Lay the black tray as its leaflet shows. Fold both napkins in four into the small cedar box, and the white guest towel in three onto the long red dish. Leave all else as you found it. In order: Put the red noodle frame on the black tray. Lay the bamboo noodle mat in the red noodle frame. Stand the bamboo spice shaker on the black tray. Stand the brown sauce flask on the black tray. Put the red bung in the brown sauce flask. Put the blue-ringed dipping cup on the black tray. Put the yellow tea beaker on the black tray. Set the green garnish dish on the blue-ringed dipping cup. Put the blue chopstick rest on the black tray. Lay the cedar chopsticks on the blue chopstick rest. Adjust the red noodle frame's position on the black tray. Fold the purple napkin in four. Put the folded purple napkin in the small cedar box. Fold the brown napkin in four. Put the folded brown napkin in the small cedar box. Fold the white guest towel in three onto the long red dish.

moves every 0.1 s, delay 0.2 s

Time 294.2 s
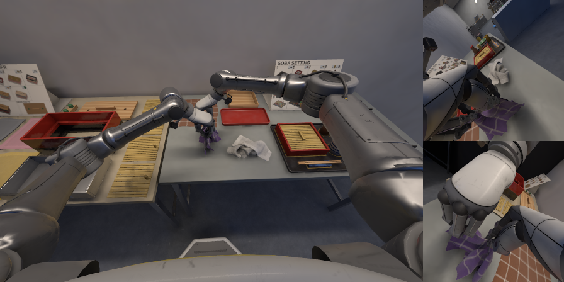C551 R487630381505600495400505494000t517542633i525552635m505550635r489551632e575557332 L489630361508599509400508495000t518455634i524443635m505444636r489449632e396596304 E497550

R472510498501499494500t503528487e458505503 L470511498500501490500t503472486
R472512497501499494500t503528487e457508501 L471513497500501490500t503472486
R472513497501500494500t503528487e458509498 L471514497500500490500t503472486
R472513497501500494500t503528487e455508496 L471515498500500491500t503472486
R473514498501499495500t503528487e453509493 L472516497500501491500t503472486
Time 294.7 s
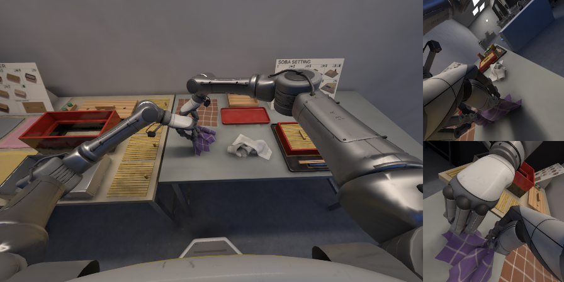C551 R471635381517598495402517493000t517542633i525553635m505550635r489551632e555557334 L474635360527596510404527497000t518455634i524443635m505444636r489449632e383602290 E497550

R474515498501499495500t503528487 L473516497500501491500t503472486
R476514497501500496500t503528487 L475515497500501493500t503472486
R478513497502500496500t503528487 L477514497500501494500t503472486
R482510498t503528487 L482511498500500495500t503472486
R487507498501500498500t503528487 L487509498500500497500t503472486
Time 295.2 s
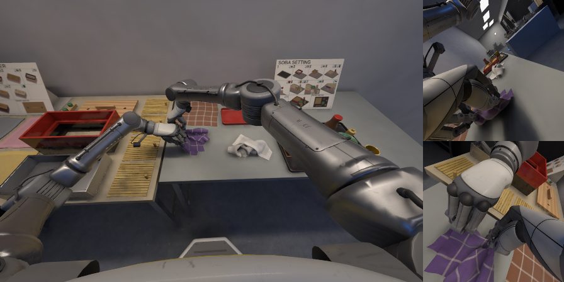C551 R457644380526596495404526493000t517542633i525553635m505550635r489551632e532563330 L459644359542590511410543499000t518455634i524443635m505444636r489449632e378607279 E497550

R494504498t503528487 L493505498t503472486
Rt503528487 L498501499500500500500t503472486
R502498498t503528487 Lt503472486
Rt503528487 Lt503472486
Rt503528487 Lt503472486
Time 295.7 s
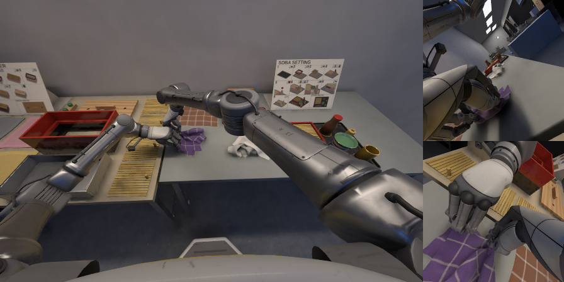C551 R452648380529596496404529493000t517542633i525553635m505550635r489551632e518567325 L454647359547588511412547499000t518455634i524443635m505444636r489449632e377610276 E497550

Rt503528487 Lt503472486
Rt503528487 Lt503472486
Rt502523490i496486494m501495496r500503500 Lt503472486
Rt500507496i499501498m501508499r500512501 Lt503472486
Rt498490500i501516501m501516500r500518501 Lt503472486
Rt497483502i500519501m501518501r500519500 Lt503472486
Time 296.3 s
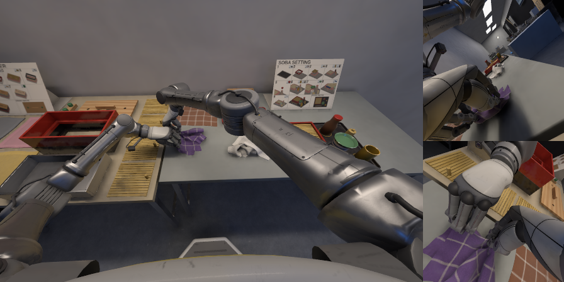C551 R452648380529596496404529493000t517542633i525553636m505551635r489552631e518567324 L454647359547588511412547499000t518455634i524443635m505444636r489449632e377610275 E497550

Rt497481502i499518499m501517501r500512499 Lt503472486m501510495
Rt498491501i499508499m500509500r500506499 Lt503472486
Rt500498500i500502499 Lt503472486
Lt503472486
Ri500499500 Lt503472486
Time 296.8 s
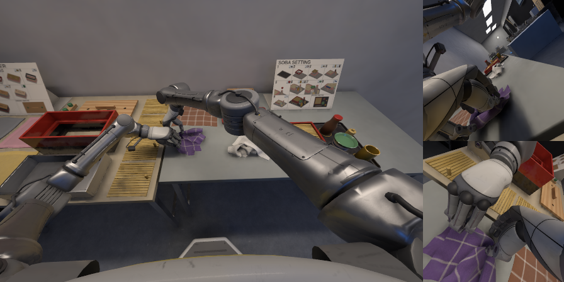C551 R452647380529596496404529493033t514526634i525575635m507574635r489574631e518567325 L454647359546588511412547499000t518455634i524443635m506444636r489449632e377610275 E497550

Lt503472486
Lt503472486
Lt503472486
Lt503472486
Lt503472486
Lt503472486
Lt503472486
Lt503472486
R503498496 Lt503472486
R504498495 Lt503472486
Lt503472486
Lt503472486
Lt503472486
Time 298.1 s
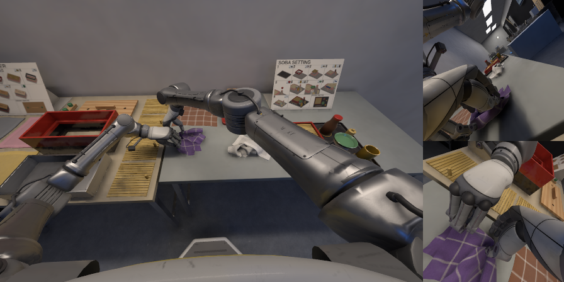C551 R452647380529596496404529493032t515526634i525574635m506575635r489575631e520566325 L454647359546588511412547499000t518455634i524443635m507444636r489449632e377610276 E497550

R501498498 Lt503472486
R504492499500500502500 Lt503472486
R507485500500500504500 Lt503472486
R514478501500501508500 Lt503472486
R521474501500503510500e550485515 Lt503472486
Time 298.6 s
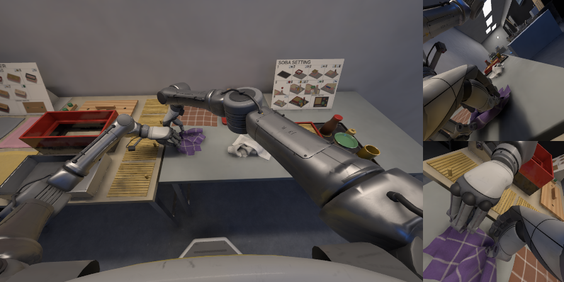C551 R453646380528596496404528493032t515526634i525575635m506575635r489575631e522566326 L454647359546588511412547499000t518455634i524443635m507444636r489449632e377610276 E497550

R532477501501506510500e559484514 Lt503472486
R541483500502510509500e567485509 Lt503472486
R546487498503512508500e568488504 Lt503472486
R546489497503512508500e562488499 Lt503472486
R541492496502512507500 Lt503472486
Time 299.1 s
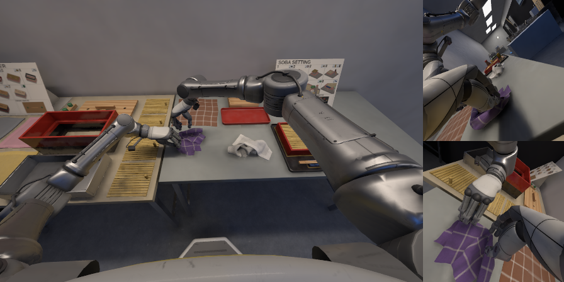C551 R465636381513599497401513503032t515526634i525574635m506575635r489575631e551556334 L454647359546588511412547499000t518455634i524443635m507444636r489449632e377610275 E497550

R534494495501514506500 Lt503472486
R522498494501515504500 Lt503472486
R509500493500515502500 Lt503472486
R502502492499516500500 Lt503472486
R500503492499516500500 Lt503472486
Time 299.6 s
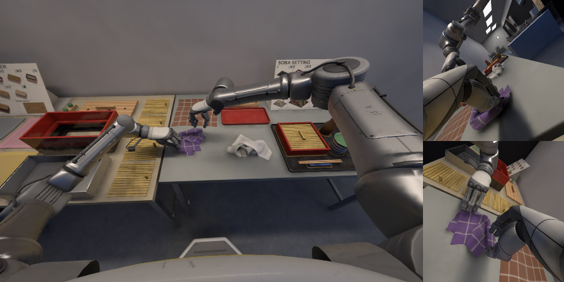C551 R483632380501600501404500528032t515526634i525574635m506575635r489575631e578550332 L454648359546588511412547499000t518455634i524443635m507444636r489449632e376610275 E497550

R500503492500516500500e504514499 Lt503472486
R500503492500516500500e504517498 Lt503472486
R500503492500516500500e503519498 Lt503472486
R499502493501516500500e501518498 Lt503472486
R499504492501516500500 Lt503472486
